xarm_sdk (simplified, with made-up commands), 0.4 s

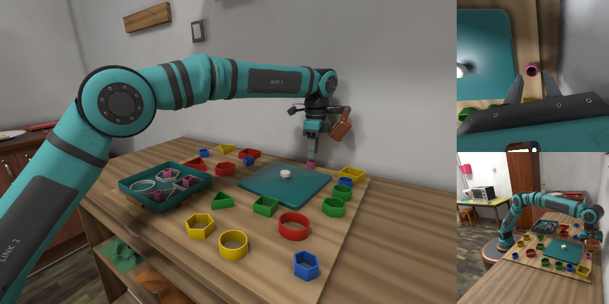R 994 -233 70, 4 2 -100, 97 22 5, 40. Base. Camera 304 -543 340, 65 68 -34, 71 -70 -5
arm.set_servo_cartesian([994.4, -233.5, 69.6, 177.4, -0.3, 102.9])
arm.set_gripper_position(306)
base.move(0.0, 0.0, 0.0)

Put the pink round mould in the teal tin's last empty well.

arm.set_servo_cartesian([993.4, -231.0, 64.1, 177.4, -0.3, 102.9])
base.move(0.1, 0.0, 0.0)
